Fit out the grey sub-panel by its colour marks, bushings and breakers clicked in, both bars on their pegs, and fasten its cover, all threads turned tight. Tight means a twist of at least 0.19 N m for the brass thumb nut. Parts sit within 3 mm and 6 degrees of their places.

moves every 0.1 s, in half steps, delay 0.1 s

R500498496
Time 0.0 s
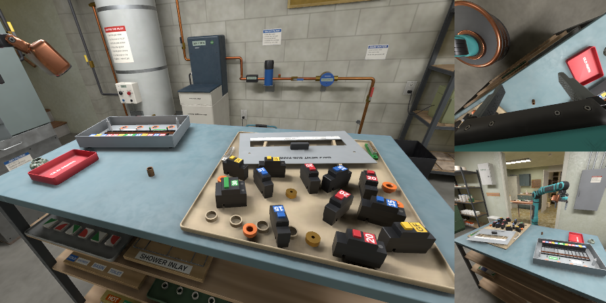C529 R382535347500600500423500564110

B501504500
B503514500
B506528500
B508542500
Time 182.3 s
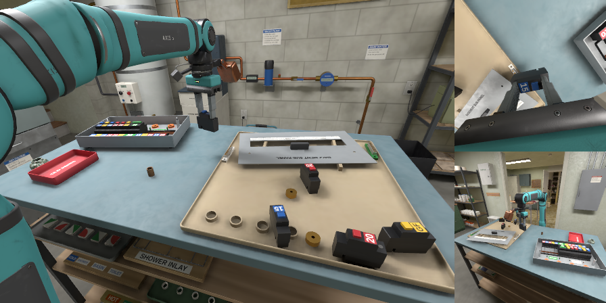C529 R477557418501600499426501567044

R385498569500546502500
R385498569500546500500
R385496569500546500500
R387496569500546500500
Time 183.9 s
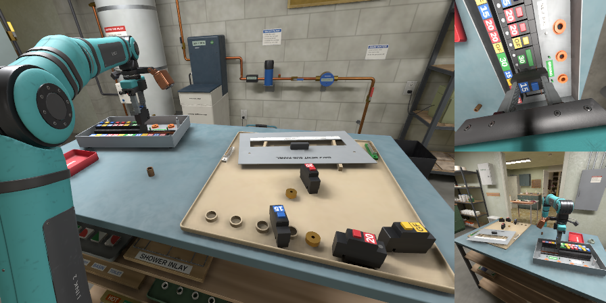C529 R406563462500600500513500599044

hold
R500496496
hold
R502496494
R504496494
hold
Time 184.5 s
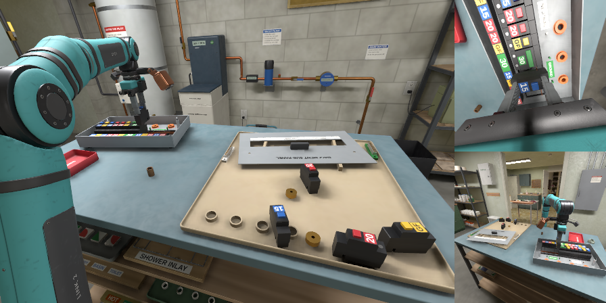C529 R406563461500600500513500599044

hold
hold
R500510498
R500526498
R500550496
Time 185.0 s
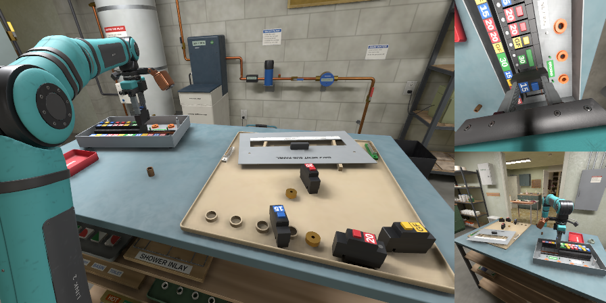C529 R406564461500600500513500599044

R500564496
R500558496
R500546498
R500532498
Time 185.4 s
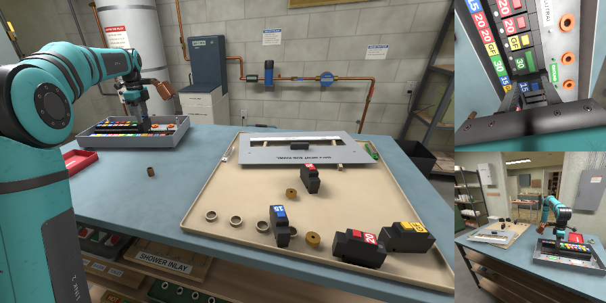C529 R406574461500600500513500599044

R500528498
R500530496
R500532496
R500538498
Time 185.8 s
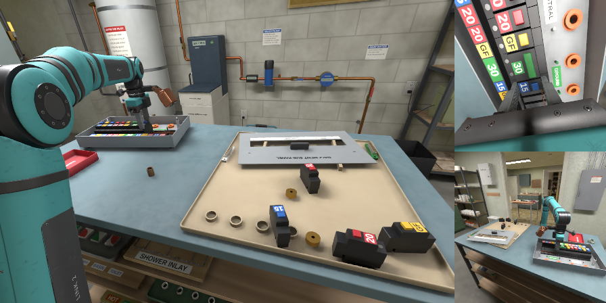C529 R406580461500600500513500599044

R500546498
R500546498
R500544498498500500500
R500530498
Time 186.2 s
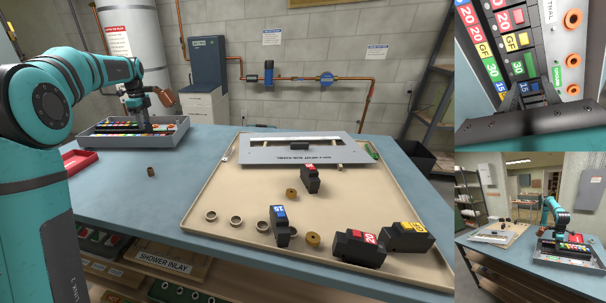C529 R406580461500600501513499599044

R500514498
R498502498
R498492498
R498490498
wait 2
R500490496498500500510
R500490496498500500509
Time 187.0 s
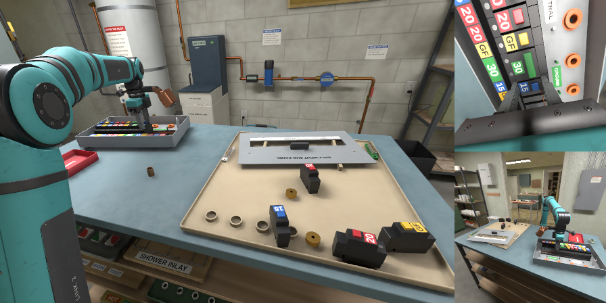C529 R406580461500600501513499599046

hold
hold
R500494498
R502476496
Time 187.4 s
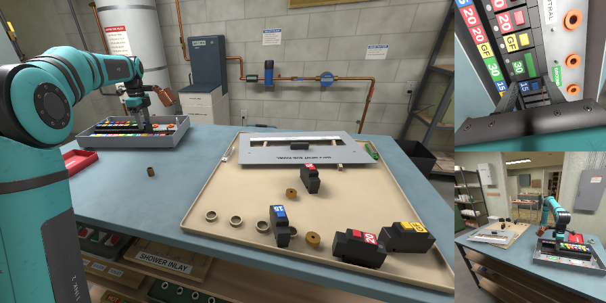C529 R406579461500600500512500599053

R505456492
R528444472
R554446450500498500500
R580460427500496500500
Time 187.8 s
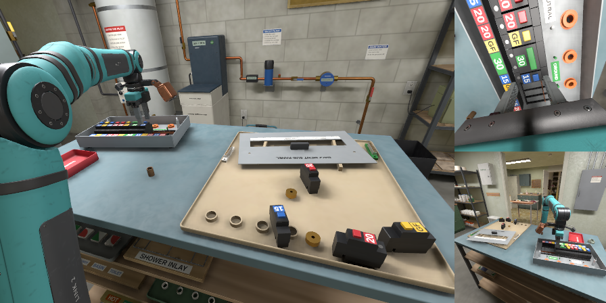C529 R409573459500600500512500599053

R595474414500492500500
R601490410500490500500
R603494410500488500500
R601496410500486498500
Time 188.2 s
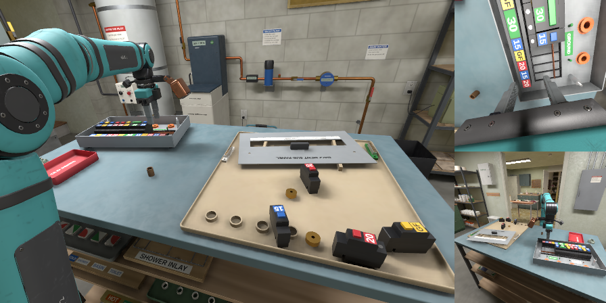C529 R425569444499600500508500600053

R601496410500484498500
R601496408500480498500
R601496408500478500500
R601498408500474500500
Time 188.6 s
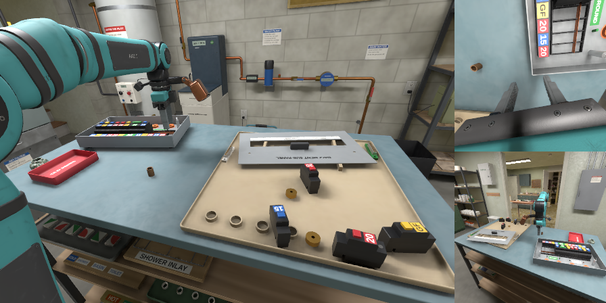C529 R444569429500600500497500600053

R601498410500472498500
R601498410500470498500
R601496410500468498500
R601496408500466500500
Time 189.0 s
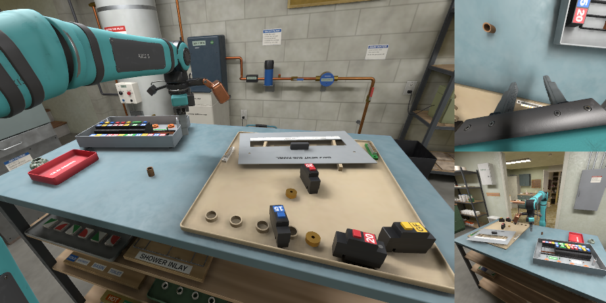C529 R462569413499600500479500598053

R601496408500462498500
R601498408500460498500
R601498410500458498500
R601498410500456500500
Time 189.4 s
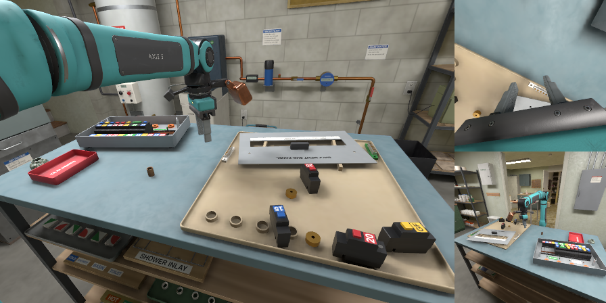C529 R480569397500600500457500590053

R601496410500454500500
R601496410500454498500
R601498410500454498500
R601498410500456498500
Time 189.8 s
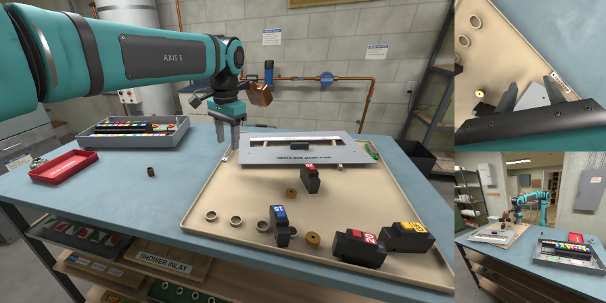C529 R498569381499600500433499575053

R601498410500456498500
R601498410500458498500
R601498410500460498500
R601498410500462498500
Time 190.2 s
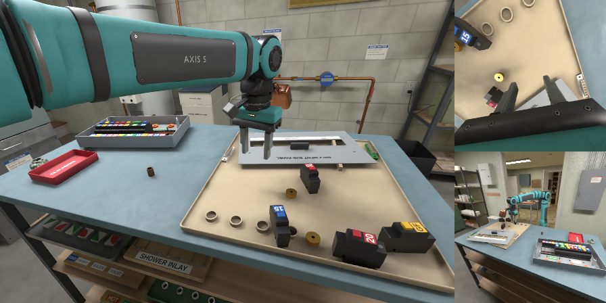C529 R516569366499600500416499554053

R601496410498464498500
R601496410498468498500
R601498410498470500500
R601498410500474500500
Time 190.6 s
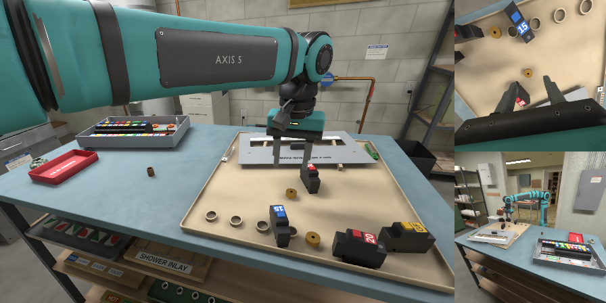C529 R535569350500600500406500535053

R601498412500476500500
R601498412500478498500
R601498412498480498500
R601500412498484498500
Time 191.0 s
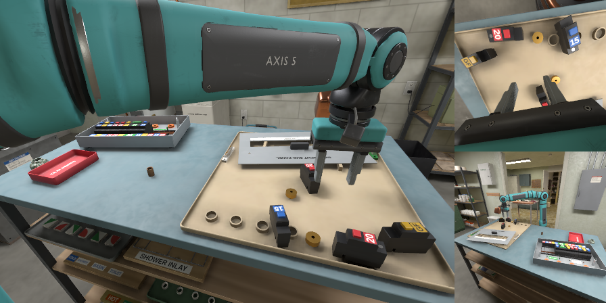C529 R553569334499600501402499520053

R599502412498486498500
R594510416498490498500
R584516425500492498500
R560522445500494500500
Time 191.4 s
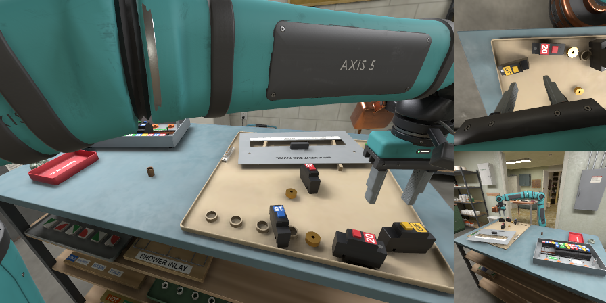C529 R571570318500600500401500511053

R537522467
R515514487
hold
hold
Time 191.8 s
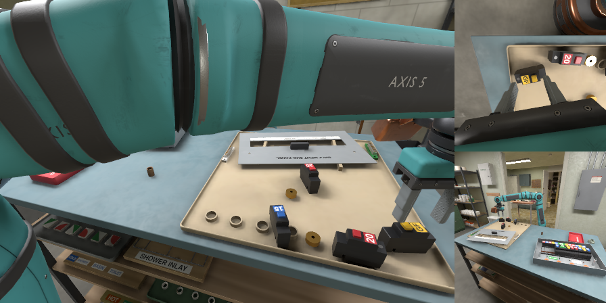C529 R578574313499600500400499509053

hold
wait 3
R494498504
hold
hold
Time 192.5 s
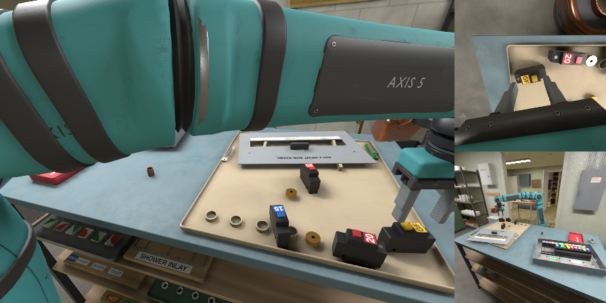C529 R578574313500600500400500509053

hold
R498516500
R498536500
R498548500
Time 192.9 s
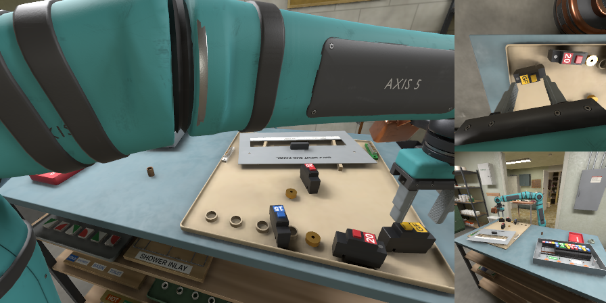C529 R577576313500600500400500509053

R498542500
R496524500
hold
hold
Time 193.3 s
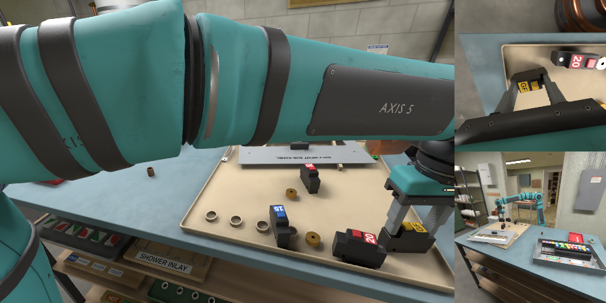C529 R577583313499600500400499509053

R498496500500498500460
R498496500500498500460
R498496500500500500460
R498498500500500498490
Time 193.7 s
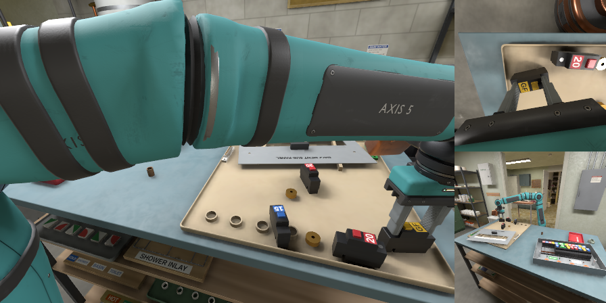C529 R577583314499600500400499508044

R498498500500500498490
R498498500500500498490
hold
hold
hold
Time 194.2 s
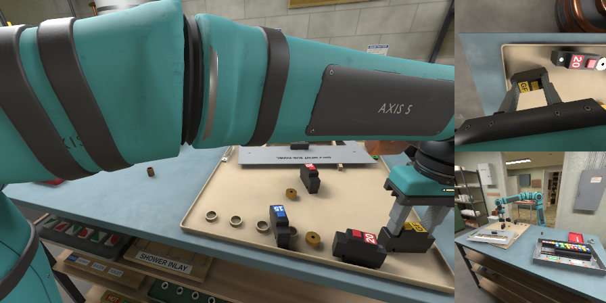C529 R577583314500600500400500509044

hold
R498476498
R498450498
R496412500500500500500
R492390505
R476390522
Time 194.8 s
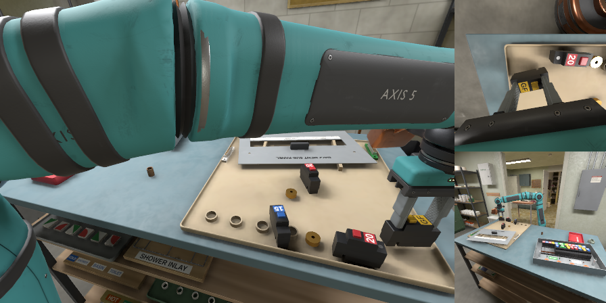C529 R577576313500600500400500509044

R451406540500502500500
R425436564500504500500
R410460577500508500500
R403482586500510500500
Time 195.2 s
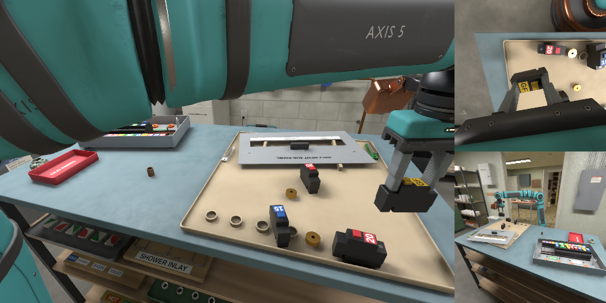C529 R571559320500600500400500510044

R401492588500512500500
R399496588502514500500
R399498588502516500500
R399498588502520500500
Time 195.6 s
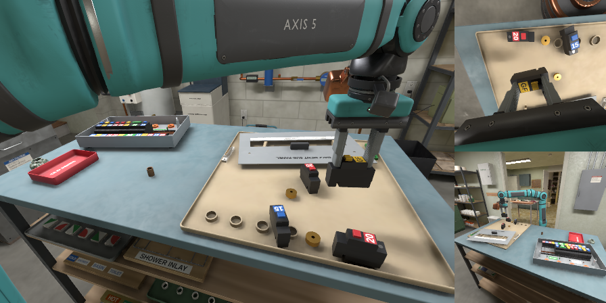C529 R554557335500600499401500517044

R399498590500522500500
R399498590500526502500
R399498590502528502500
R399498588502530500500
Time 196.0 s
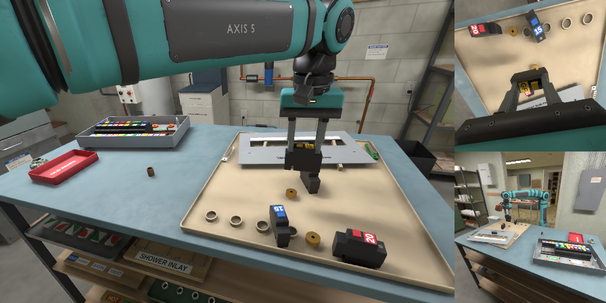C529 R536557351500600499405501530044

R399498588502532500500
R399498588500536500500
R401498590502540502500
R401498588502542500500
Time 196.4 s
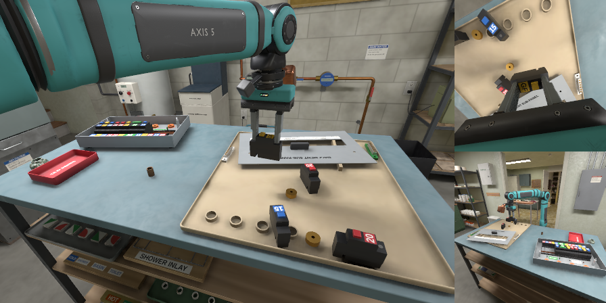C529 R518557367500600499412501548044

R399498588502542500500
R399498588500544500500
R399498590500546502500
R401500590500546502500
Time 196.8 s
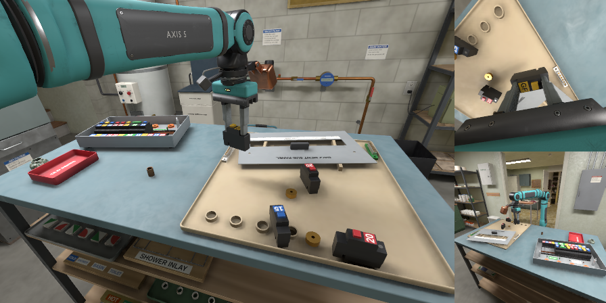C529 R500557382501600500428501569044

R401500588502546502500
R401498588502544500500
R401498588502544500500
R401498590500542500500
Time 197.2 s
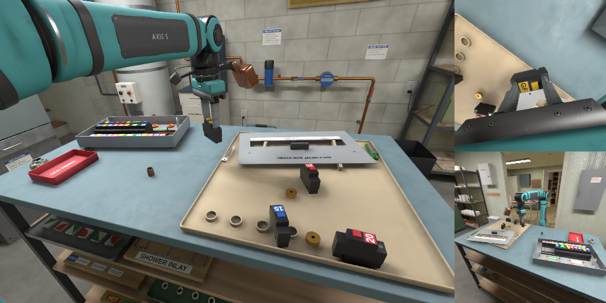C529 R482557398500600500450500587044

R401498588500542502500
R401498588500538502500
R401498588502536502500
R401498588500532502500
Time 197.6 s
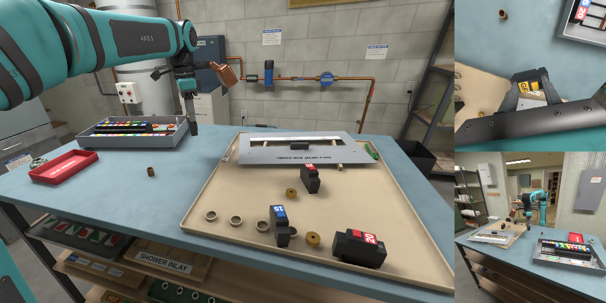C529 R465557414500600499474501596044

R401498586500530502500
R403498586500526500500
R403498586502524500500
R403498586502522500500
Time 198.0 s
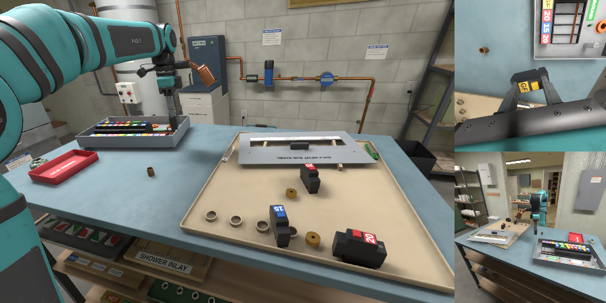C529 R447557430500600499493501600044

R403498586500520502500
R403500588500518502500
R405504586500514502500
R408512580500512502500
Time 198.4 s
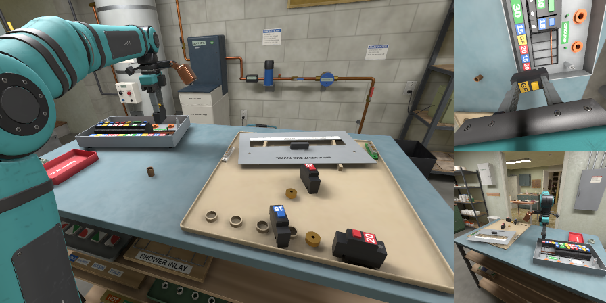C529 R429557446500600499506501600044

R419518569500508502500
R444524549502506500500
R466524527502504500500
R487514509
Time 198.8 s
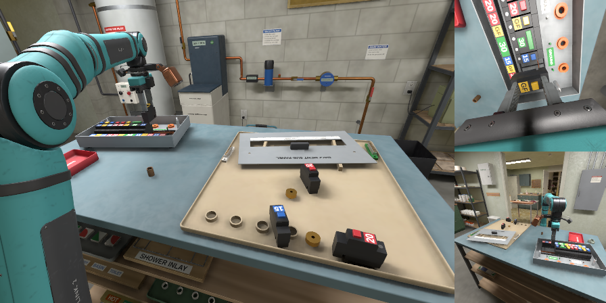C529 R414561459500600499512501599044

hold
hold
hold
hold
